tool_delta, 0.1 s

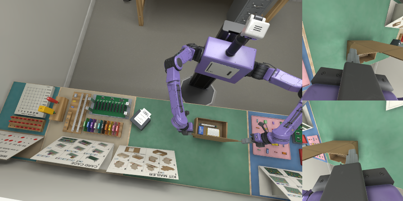R 244 1069 95, 46 85 -26, -87 48 4, 0. L 594 1068 37, -52 85 -10, -84 -49 23, 0. Base. Camera 1243, -2 96 29, 100 2 0

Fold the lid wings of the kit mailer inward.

R477487502501500499500 L477513502499500500501 B500500500
